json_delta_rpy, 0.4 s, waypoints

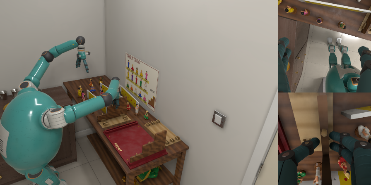R 612 -78 966, 1 0 -100, 22 98 0, 18, tips 0 -18 146, 12 17 147, -12 17 147. L 505 233 1236, 0 0 -100, 0 -100 0, 126, tips 0 75 145, 12 -74 147, -12 -74 147. Base. Camera -378 -1313 1907, 64 62 -45, 72 -69 5

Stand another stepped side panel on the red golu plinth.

{"right": {"position": {"x": 0.0, "y": 0.0, "z": 0.1}, "grip": 0.00, "thumb": {"thumb_x": 0.0, "thumb_y": 8.4, "thumb_z": -1.3}, "index": {"index_x": 0.0, "index_y": -8.3, "index_z": -0.8}, "middle": {"middle_x": 0.0, "middle_y": -8.6, "middle_z": -0.8}}}
